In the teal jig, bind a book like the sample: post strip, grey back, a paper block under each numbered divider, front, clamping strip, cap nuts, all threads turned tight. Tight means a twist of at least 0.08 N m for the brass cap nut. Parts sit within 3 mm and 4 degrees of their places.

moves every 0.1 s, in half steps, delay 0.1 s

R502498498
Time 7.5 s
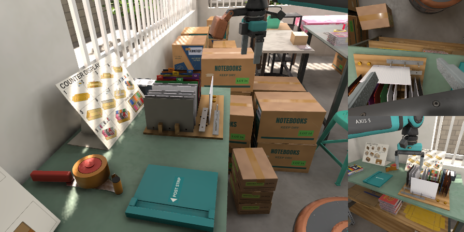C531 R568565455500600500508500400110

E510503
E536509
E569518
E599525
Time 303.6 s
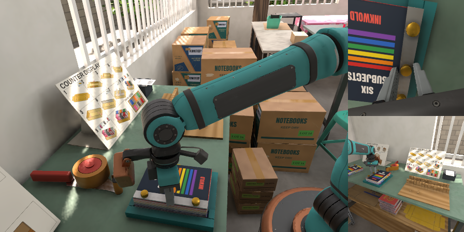C531 R491623352500600500524500403028

R502498501500344500500
R502498501500344500500
R501498501499344499500
R501498502499346498500
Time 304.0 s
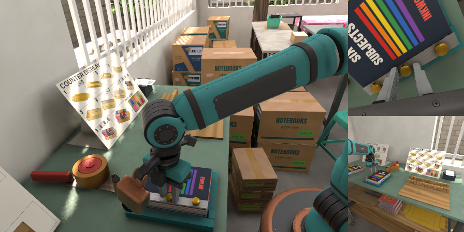C531 R491623352500600501588500452028

R503498501497346499500
R502498500498346500500
R502498500498346500500
R502498500500344500500
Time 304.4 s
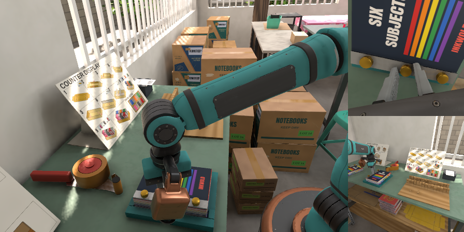C531 R491623352500600500595500532028

R502498501500352500500
R502498501500390500500
hold
hold
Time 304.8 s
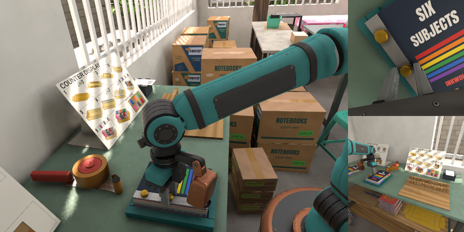C531 R491623352500600500549500587028

hold
hold
R502496499500500500483
hold
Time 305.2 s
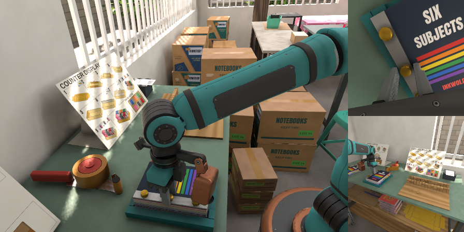C531 R491623352500600500543500590028

hold
hold
R503498501500502500500
R503498501500516500500
R503498501500536500500
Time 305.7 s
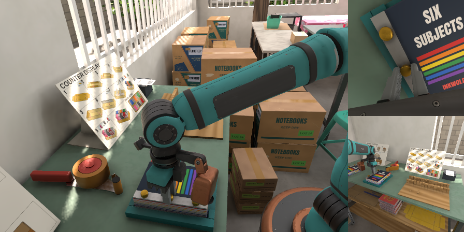C531 R491623352501600500544500590019

R503498501500572500500
R503498501500604500500
R501498502500628500500
R501498501500640500500
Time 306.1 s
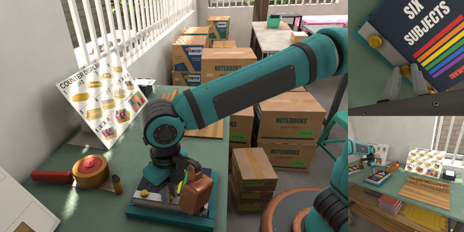C531 R491623352501600500574500567019

R502498501500644500500
R502498501502646501500
R502498501502648501500
R502498500502648500500
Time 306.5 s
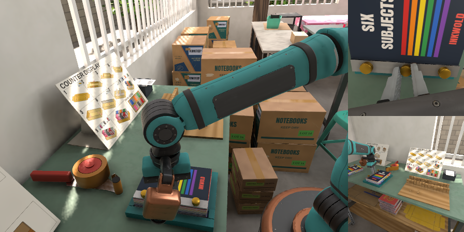C531 R491623352501600500600499496019

R502498500500648502500
R502498499501646502500
R501498502501646502500
R501498501500646500500
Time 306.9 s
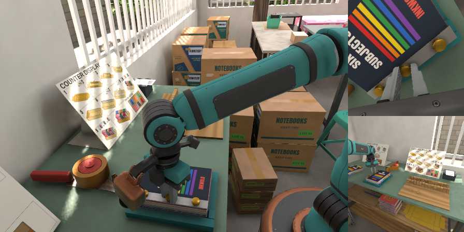C531 R491623352500600500568500426019

R502498501502648501500
R502498501502648501500
R502498501502648501500
R502498500502648500500
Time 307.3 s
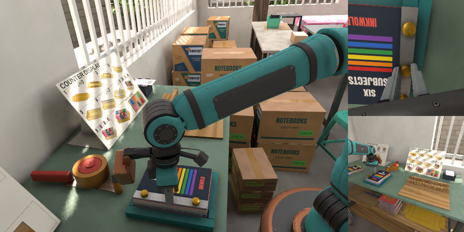C531 R491623352500600500495500400019

R502498500502646500500
R503498501502646499500
R501498502500646500500
R501498501500648500500
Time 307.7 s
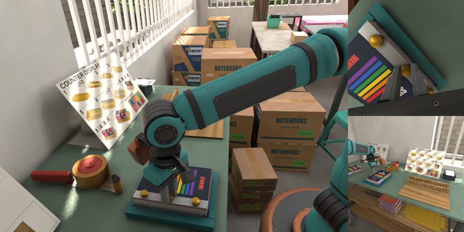C531 R491623352500600500426500433019

R502498501500648500500
R502498501501648498500
R502498500500648500500
R502498500500648500504
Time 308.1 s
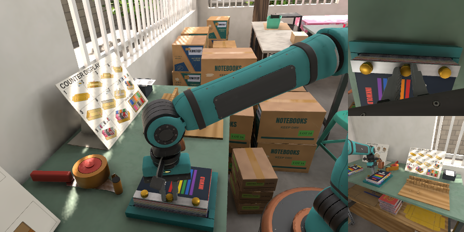C531 R491623352500600500400500505018

R502498500500648500500
R502498499500640500500
R502498499500604500500
hold
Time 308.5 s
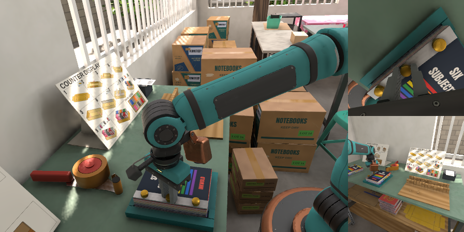C531 R491624352500600500432500573019

hold
R502496501500510500500
hold
hold
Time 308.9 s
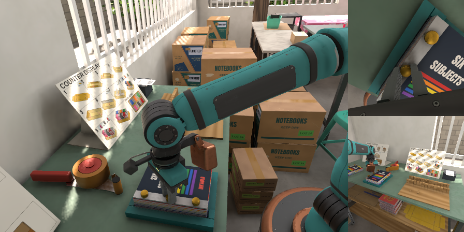C531 R491624352500600500446500584019

hold
R502496501500516500500
R502496501500528500500
R502498501500528500500
hold
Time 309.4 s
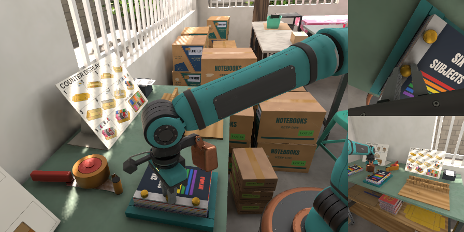C531 R491624352500600500451500587019

hold
hold
hold
hold
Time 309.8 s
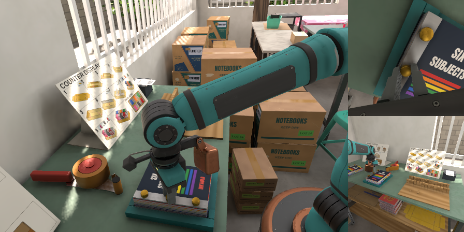C531 R491623352500600500457500590019

R502498501500500500510
R502498501500500500509
hold
hold
R502488501
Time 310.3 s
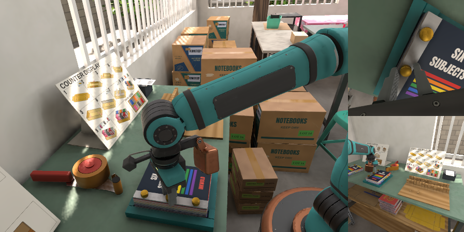C531 R491624352500600500457500590028

R502474501
R502450501500500500540
R502426501500500500540
R502400501500500500528
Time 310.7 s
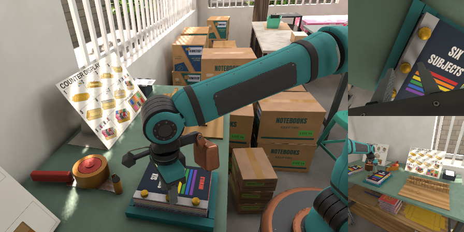C531 R491620352501600500457500590053

R503378499
R503364499
R503360499
R502372501
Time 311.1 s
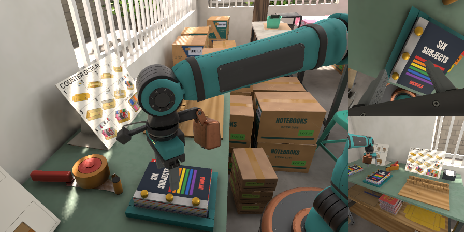C531 R491601352501600501457500590070

R502390501
R502418501
R502450501
hold
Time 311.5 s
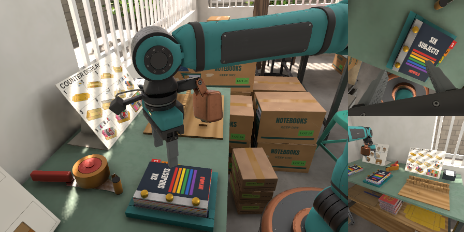C531 R491585352501600501457500590070

hold
hold
hold
hold
